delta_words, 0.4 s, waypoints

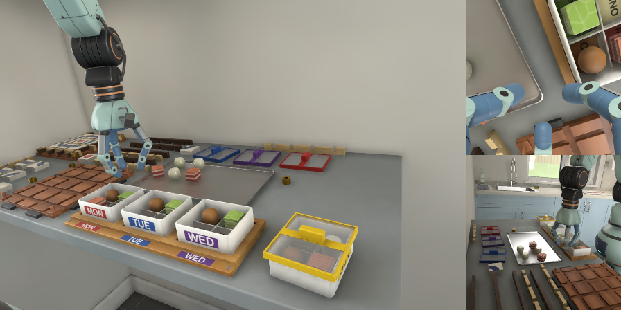R -264 221 609, 0 100 -2, -99 -1 -16, 41, tips 0 -29 147, 25 14 147, -24 14 146. Base. Camera 1146, -4 34 94, 99 11 0

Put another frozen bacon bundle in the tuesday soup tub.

R right 43 down 13 away 84 cw 25t500500499i500500500m500499500 B500500500
